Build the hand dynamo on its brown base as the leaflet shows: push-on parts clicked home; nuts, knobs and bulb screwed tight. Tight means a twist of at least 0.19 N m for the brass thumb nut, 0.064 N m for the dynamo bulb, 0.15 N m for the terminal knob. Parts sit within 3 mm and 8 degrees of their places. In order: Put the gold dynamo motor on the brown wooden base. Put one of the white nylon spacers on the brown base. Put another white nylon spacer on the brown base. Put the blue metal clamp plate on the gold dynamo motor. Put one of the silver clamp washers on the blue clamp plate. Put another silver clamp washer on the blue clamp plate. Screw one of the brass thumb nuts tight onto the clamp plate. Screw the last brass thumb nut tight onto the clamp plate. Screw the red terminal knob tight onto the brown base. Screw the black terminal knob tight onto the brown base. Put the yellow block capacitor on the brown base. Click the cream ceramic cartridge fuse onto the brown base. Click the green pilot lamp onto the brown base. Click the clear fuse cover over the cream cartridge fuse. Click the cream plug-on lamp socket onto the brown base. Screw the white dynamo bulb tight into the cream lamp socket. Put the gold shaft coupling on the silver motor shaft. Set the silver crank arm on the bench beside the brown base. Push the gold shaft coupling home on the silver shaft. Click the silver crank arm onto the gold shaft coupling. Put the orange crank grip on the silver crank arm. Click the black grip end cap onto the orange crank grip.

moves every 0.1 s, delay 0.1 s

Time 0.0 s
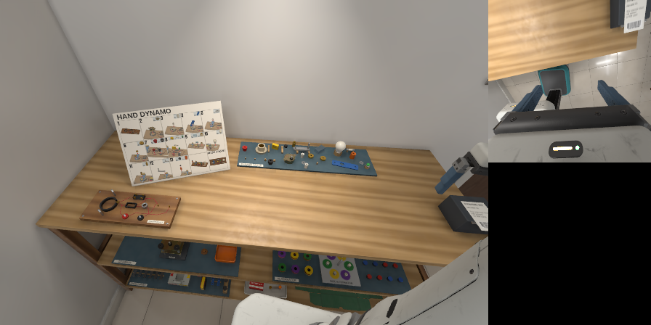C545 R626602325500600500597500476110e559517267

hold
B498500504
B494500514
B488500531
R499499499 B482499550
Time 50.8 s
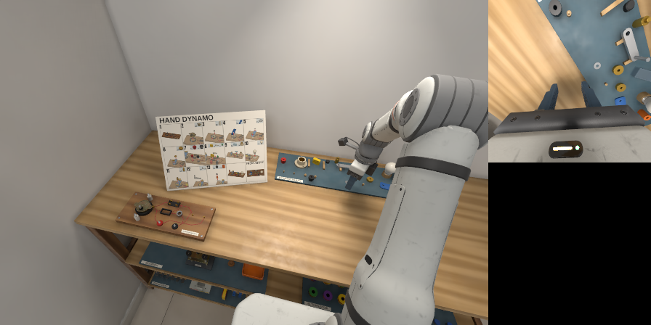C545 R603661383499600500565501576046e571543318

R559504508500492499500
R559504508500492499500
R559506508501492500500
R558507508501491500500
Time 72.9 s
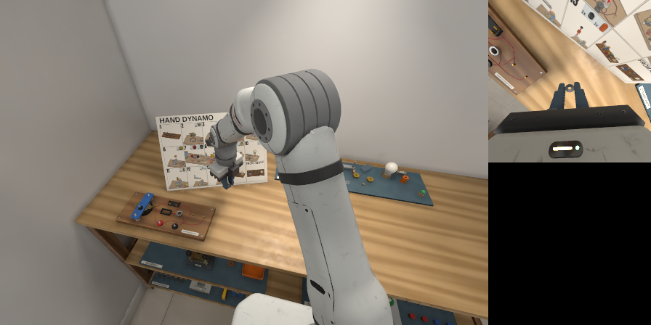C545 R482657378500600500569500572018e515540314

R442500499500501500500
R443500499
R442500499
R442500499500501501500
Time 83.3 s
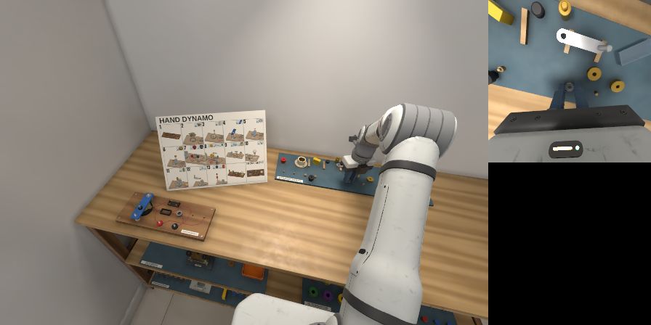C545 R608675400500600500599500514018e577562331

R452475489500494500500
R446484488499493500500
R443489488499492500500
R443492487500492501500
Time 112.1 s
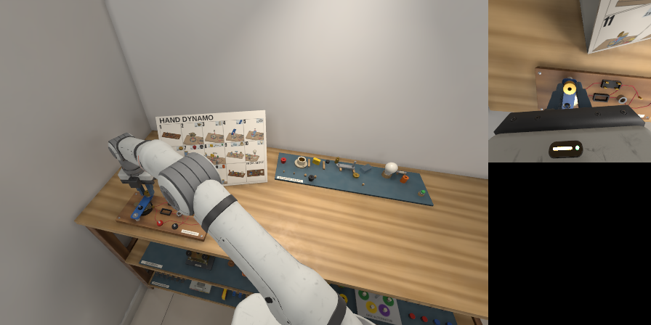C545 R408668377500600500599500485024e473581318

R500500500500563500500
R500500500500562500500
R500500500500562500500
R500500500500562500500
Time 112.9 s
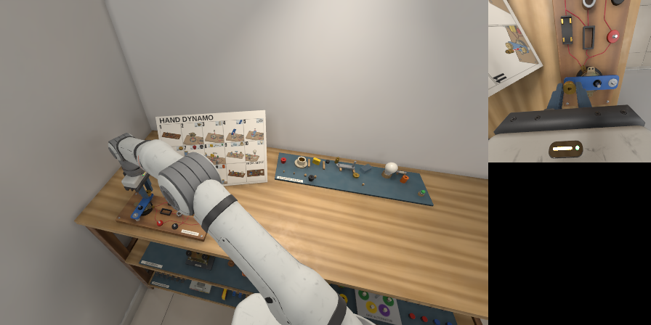C545 R408668377500600500471500404024e473581318

hold
hold
hold
R500500500500500500510
R500500500500500500507
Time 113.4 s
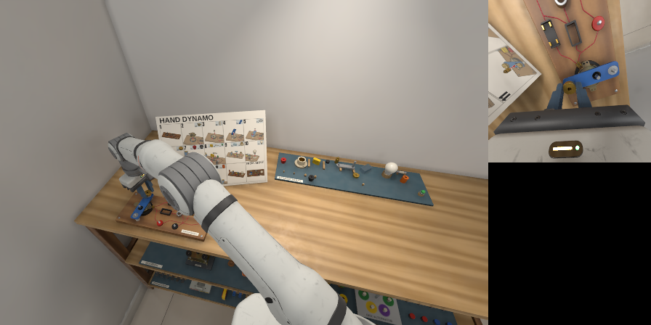C545 R408668377500600500451500413024e473581318

hold
hold
R501500500500494500500
R501499500500482500500
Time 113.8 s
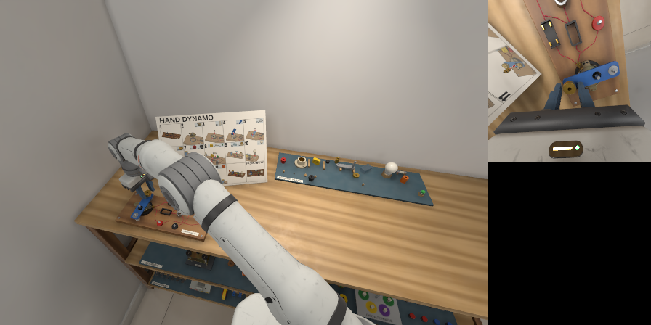C545 R408668377500600500452500413031e473581318

R500499500500466500500
R500499499500451500500
R500500499500442500500
R500500500500439500500
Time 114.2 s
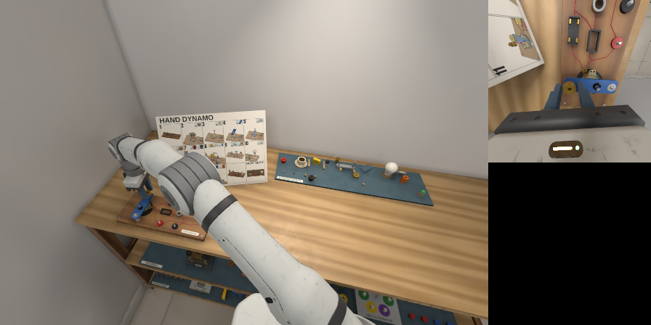C545 R408668377500600500502500400031e474581318

R500500500500438500500
R500500500500438500500
R500500500500438500500
R500500500500437500500
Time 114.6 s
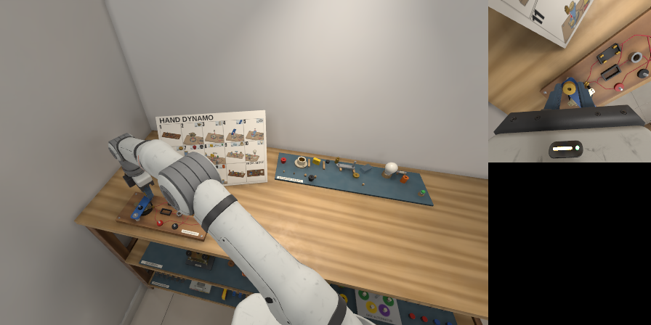C545 R408668377500600500577500437031e474581318

R500500500500437500500
R500499500500438500500
R500499500500438500500
R500500500500438500500
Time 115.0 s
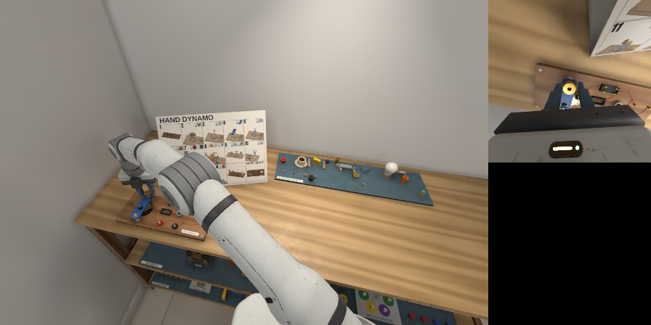C545 R408668377500600500598500518031e473581318

R500500500500438500500
R500500500500438500500
R500500500500438500500
R500500499500437500500
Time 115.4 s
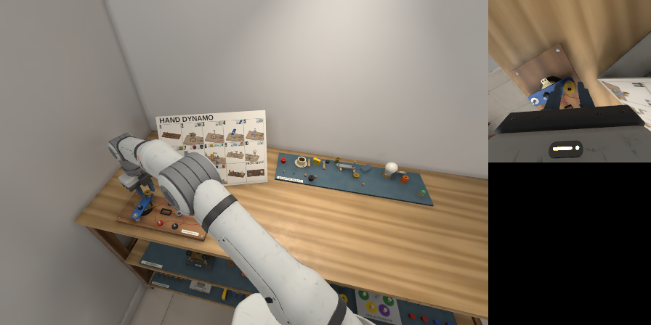C545 R408668377500600500549500587031e473581318

R500500499500437500500
R500499500500438500500
R500500500500438500500
R500500500500438500500
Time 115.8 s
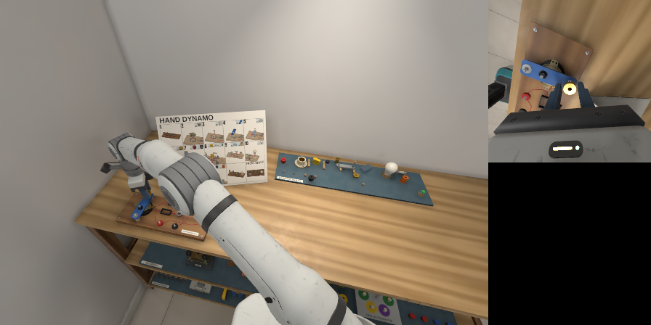C545 R408668377500600500465500594031e473582318

R500500500500438500500
R500499500500438500500
R500500500500438500500
R500500500500438501500
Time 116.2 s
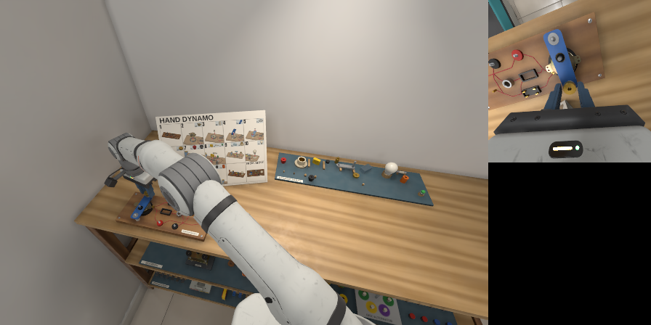C545 R408668377500600500406500534031e473582318

R500500500500439501500
R501499500500441500500
R500499500500454500500
R500500500500476500500
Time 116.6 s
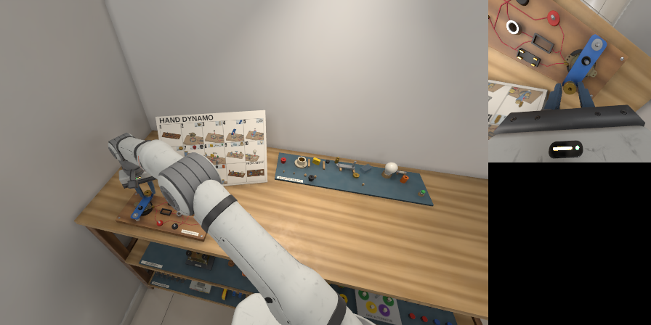C545 R408668377500600500412500453031e473582318

R500500500
hold
hold
hold
R500500500500500500469
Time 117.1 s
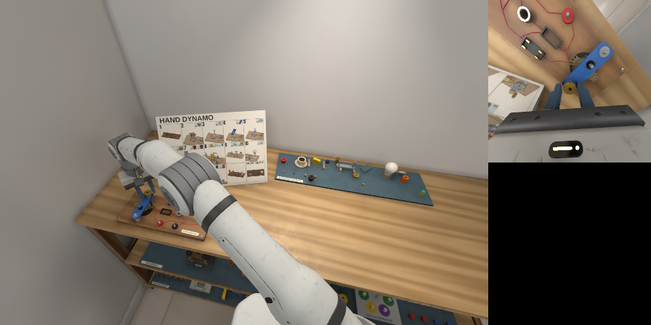C545 R408668377500600500418500443031e473582318

hold
hold
hold
R500500500500502500500
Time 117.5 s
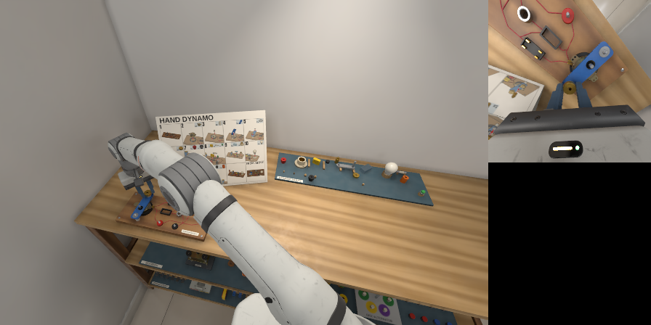C545 R408668377500600500418500443025e473582318

R500500500500512500500
R500500500500525500500
R500500500500542500500
R500500500500554500500
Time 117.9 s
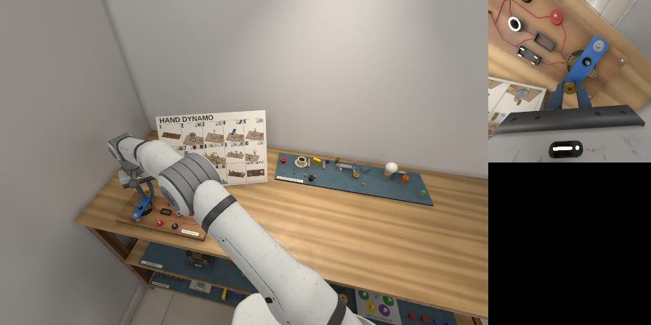C545 R408668377500600500407500464025e473582318

R500500500500561500500
R500500500500562500500
R500500500500562500500
R500500500500562500500
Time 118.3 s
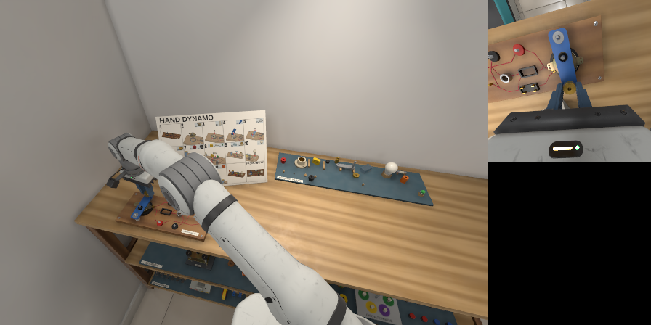C545 R408668377500600500411500545025e473582318

R500500500500563499500
R500500500500563499500
R500500500500562499500
R500500500500562500500
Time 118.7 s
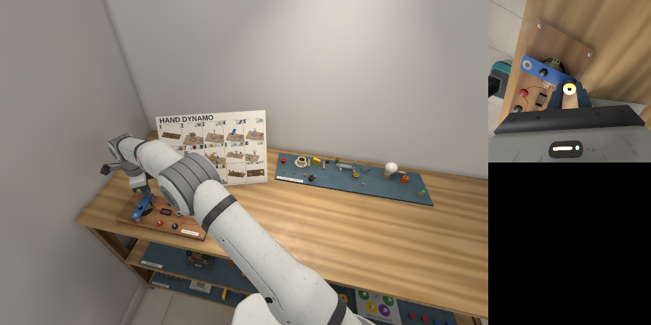C545 R408668377500600500477500597025e473582318

R500500500500562500500
R500500500500562500500
R500500500500563500500
R500500500500563500500
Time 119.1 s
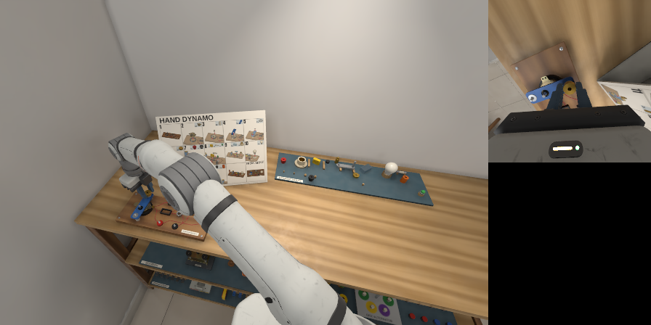C545 R408668377500600500559500581025e473581318

R500500500500562500500
R500500500500562500500
R500500500500562500500
R500500500500563500500
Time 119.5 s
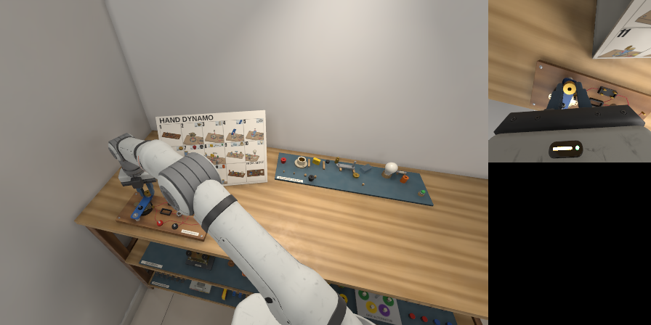C545 R408668377500600500600500506025e473581318

R500500500500562500500
R500500500500562500500
R500500500500562500500
R500500500500563500500
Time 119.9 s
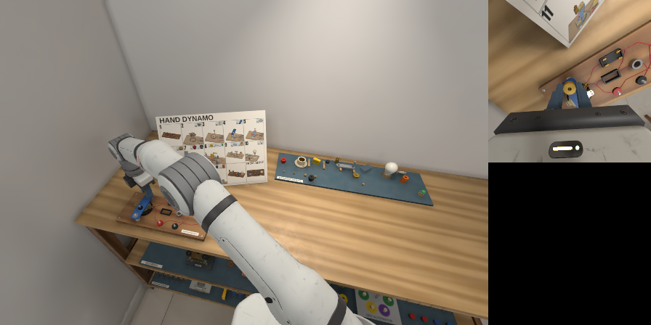C545 R408668377500600500569500428025e473581318

R500500500500563500500
R500500500500562500500
R500500500500560500500
R500500500500554500500
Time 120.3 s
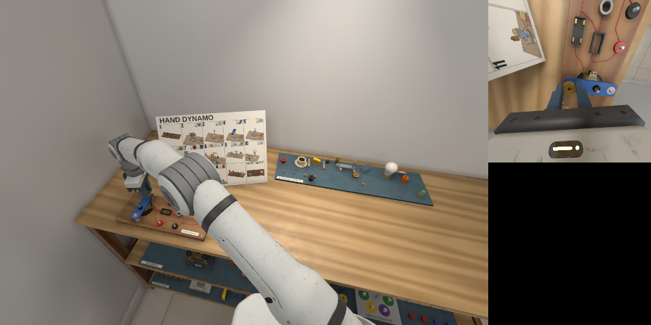C545 R408668377500600500490500401025e473581318

R500500500500535500500
hold
hold
hold
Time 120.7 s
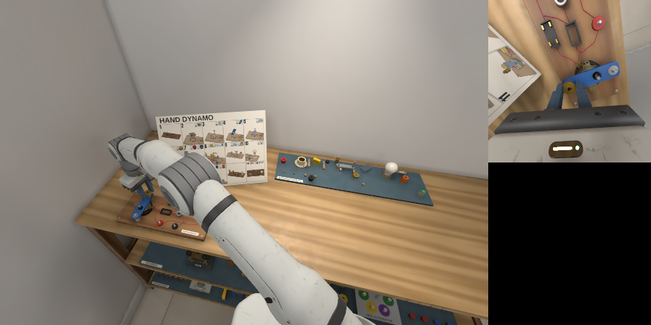C545 R408668377500600500451500413025e473581318

R500500500500500500510
R500500500500500500507
hold
hold
R500499499500493500500
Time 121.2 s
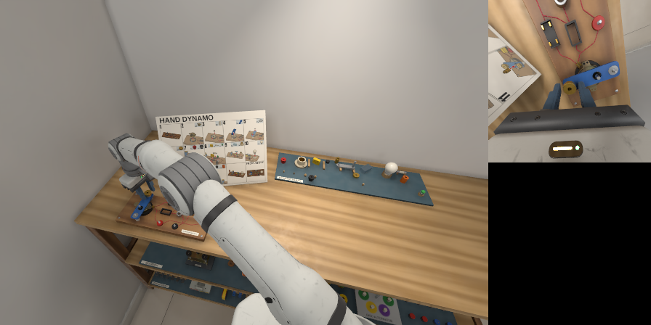C545 R408668377500600500451500413032e473581318

R500499500500482500500
R500499500500466500500
R501500500500451500500
R501500500500442500500
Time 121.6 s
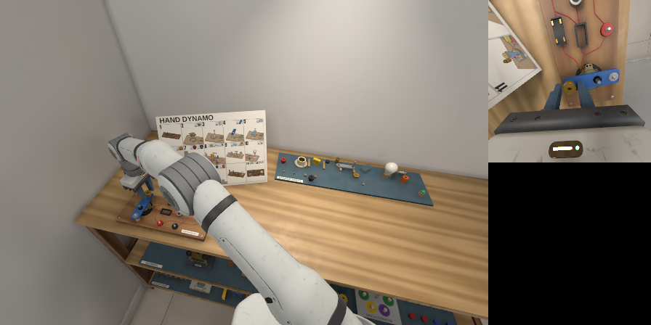C545 R408668377500600500473500404032e473581318

R500500500500439500500
R500500500500438500500
R500500499500438500500
R500499500500438500500
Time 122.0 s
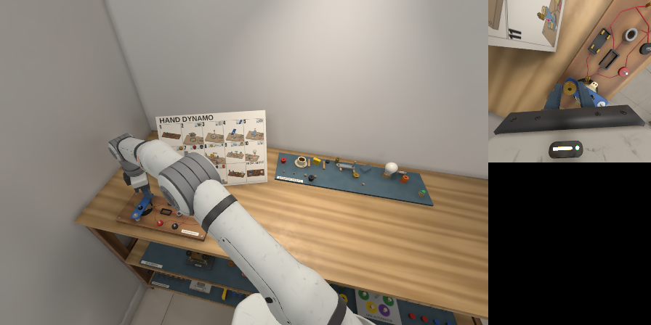C545 R408668377500600500553500415032e473581318

R500499500500437500500
R500500500500437500500
R500500500500438500500
R500500500500438500500
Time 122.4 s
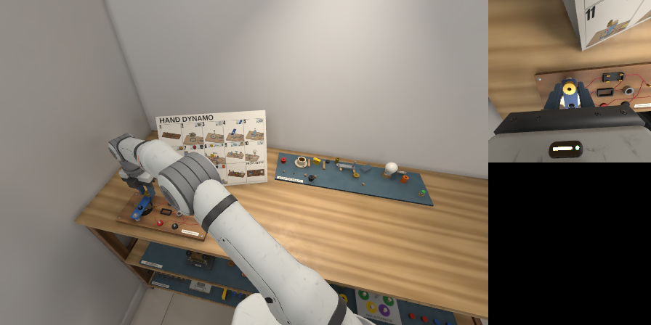C545 R408668377500600500599500486032e474581318

R500500500500438500500
R500500500500438500500
R500499500500438500500
R500500500500438500500
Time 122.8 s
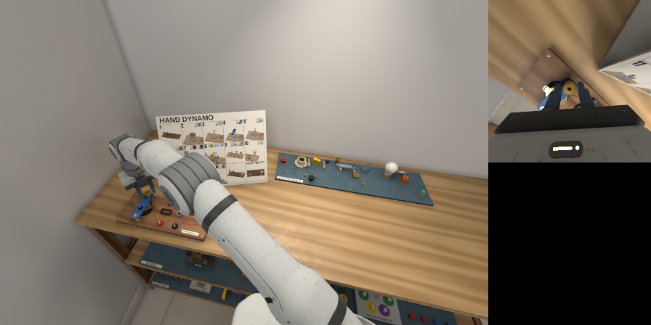C545 R408668377499600500575500567032e474581318

R500500500500437500500
R500500499500437500500
R500499499500438500500
R500500499500438500500
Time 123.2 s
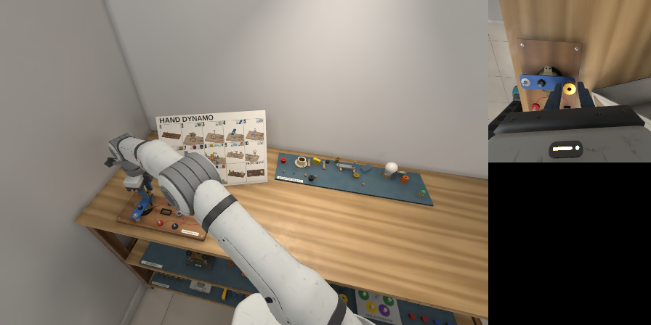C545 R408668377500600500497500600032e473582318

R500500500500438500500
R500500500500438500500
R500499500500438500500
R500500500500438500500
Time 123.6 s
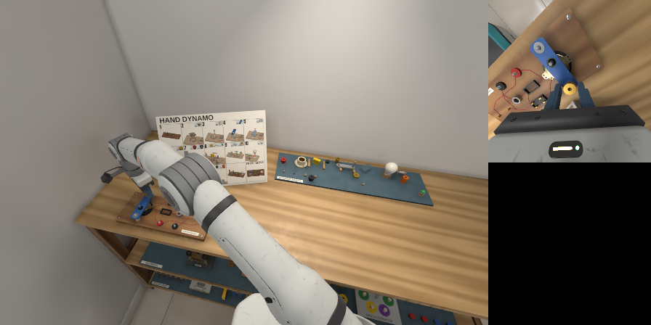C545 R408668377500600500422500562032e473582318

R500500500500438500500
R500500500500439501500
R500499500500441501500
R501499500500454500500
